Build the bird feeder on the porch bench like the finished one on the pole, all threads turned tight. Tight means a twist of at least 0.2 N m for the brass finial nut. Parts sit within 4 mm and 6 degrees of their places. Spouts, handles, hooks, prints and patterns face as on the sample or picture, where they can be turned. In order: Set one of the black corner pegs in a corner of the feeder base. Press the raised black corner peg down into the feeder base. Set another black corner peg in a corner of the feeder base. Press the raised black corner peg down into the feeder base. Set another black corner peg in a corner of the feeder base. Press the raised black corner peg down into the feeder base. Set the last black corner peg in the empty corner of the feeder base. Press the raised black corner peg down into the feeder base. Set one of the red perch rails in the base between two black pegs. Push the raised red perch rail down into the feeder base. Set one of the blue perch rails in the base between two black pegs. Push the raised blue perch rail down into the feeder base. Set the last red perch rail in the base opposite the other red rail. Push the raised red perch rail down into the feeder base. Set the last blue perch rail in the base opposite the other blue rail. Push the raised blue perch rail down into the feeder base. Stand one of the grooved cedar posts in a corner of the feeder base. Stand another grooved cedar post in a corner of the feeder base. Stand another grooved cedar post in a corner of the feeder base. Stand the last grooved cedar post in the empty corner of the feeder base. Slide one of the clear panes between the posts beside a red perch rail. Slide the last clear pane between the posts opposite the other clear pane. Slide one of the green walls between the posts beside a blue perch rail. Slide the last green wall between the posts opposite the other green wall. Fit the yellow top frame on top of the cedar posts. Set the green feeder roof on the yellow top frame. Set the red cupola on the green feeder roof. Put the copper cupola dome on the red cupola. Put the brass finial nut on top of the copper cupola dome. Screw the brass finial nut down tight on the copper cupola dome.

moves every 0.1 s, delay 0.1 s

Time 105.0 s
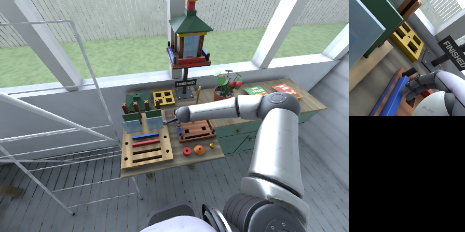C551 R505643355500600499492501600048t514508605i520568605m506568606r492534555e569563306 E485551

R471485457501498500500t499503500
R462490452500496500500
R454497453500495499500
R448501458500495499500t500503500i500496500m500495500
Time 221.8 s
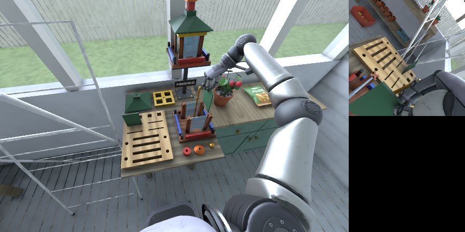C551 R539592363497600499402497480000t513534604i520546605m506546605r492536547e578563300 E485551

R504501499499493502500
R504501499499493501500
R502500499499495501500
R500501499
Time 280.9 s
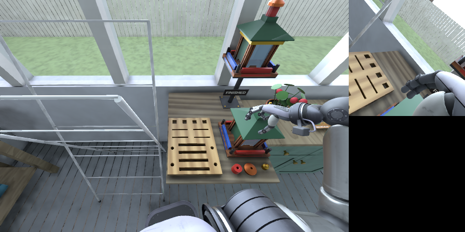C551 R573595316476597497463494593052t513507605i520571606m505572605r492534555e599604242 E485551

R503500498500500500500 B476464500
R502500498 B472457500
B468452500
B465449500
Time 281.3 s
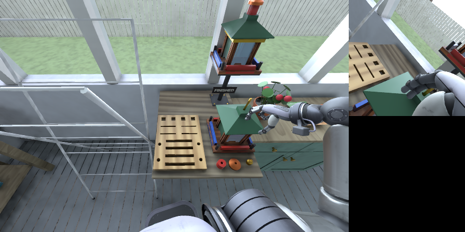C551 R573595316476597497463494593052t513507605i520571606m505572605r492534555e596604243 E485551

B463446500
B463445500
B463445500
B465448500
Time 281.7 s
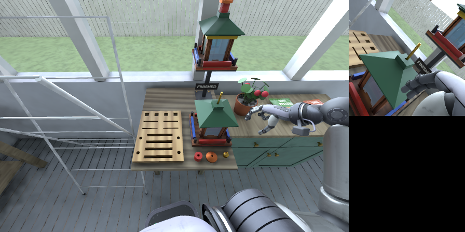C551 R573595316476597497463494593052t513507605i520571606m505572605r492534555e595604244 E485551

B468451500
B471457500
B476464500
B481472500
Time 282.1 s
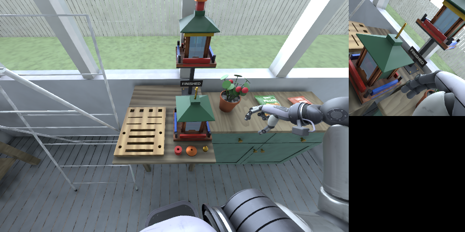C551 R573595316476597497463493593052t513507605i520571606m505572605r492534555e596604243 E485551

B487480500
B493489500
hold
hold
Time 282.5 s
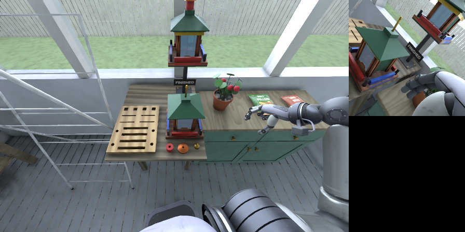C551 R572595316476597498463493593052t513507605i520571606m505572605r492534555e598604243 E485551

hold
hold
hold
hold
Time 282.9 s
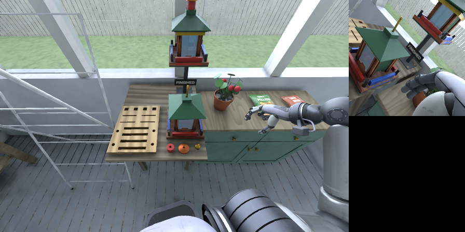C551 R573595316476597497463494593052t513507605i520571606m505572605r492534555e599604243 E485551

hold
hold
R495495500
R490490501500499500500
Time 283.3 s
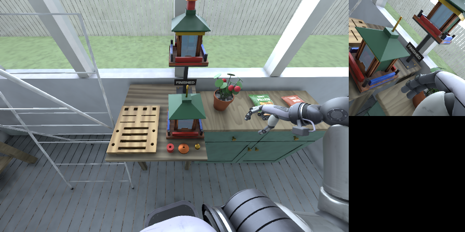C551 R573595316476597497463494593052t513507605i520571606m505572605r492534555e599604243 E485551

R477486502500497499500
R464485503501493499500
R452487505502488498500
R446490507502484498500
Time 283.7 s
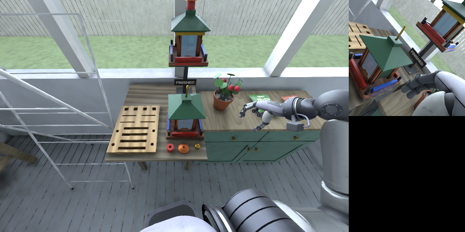C551 R564590317477597497458493591052t513507605i520571606m505572605r492534555e601601246 E485551

R443494509503482497500
R443498510503481497500
R444504511503480497500
R445509512503480497500
